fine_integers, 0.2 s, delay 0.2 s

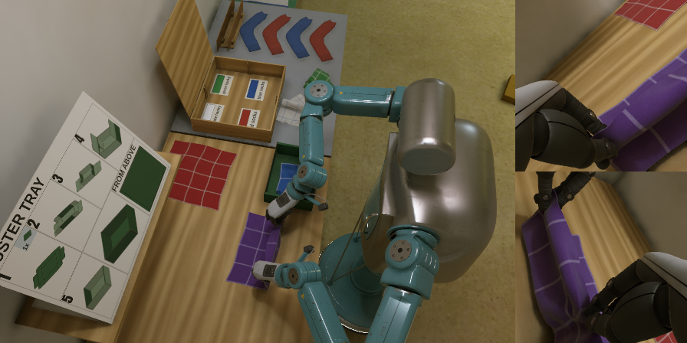R 423 102 106, -2 -2 -100, 80 60 -2, 0, tips 16 46 123, 22 55 126, 4 48 123. L 418 287 92, -2 -7 -100, -100 0 2, 0, tips 17 -47 124, 21 -55 127, 5 -40 122. Base. Camera 358 618 1256, 13 -50 -85, -97 -25 0
42319,10243,10607,-13946,-28082,347,0,1608,4594,12267,2216,5481,12582,426,4794,12328,41837,28676,9157,21691,-21779,508,0,1692,-4684,12395,2147,-5540,12699,480,-4029,12200,0,0,0

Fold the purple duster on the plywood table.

45093,10244,9929,-14068,-27436,1777,0,1824,6801,11152,1901,3506,11664,464,4235,12047,44389,28712,8695,21258,-21270,-522,30,1834,-7262,11095,1830,-3034,11597,491,-3643,11916,-11,-1,0
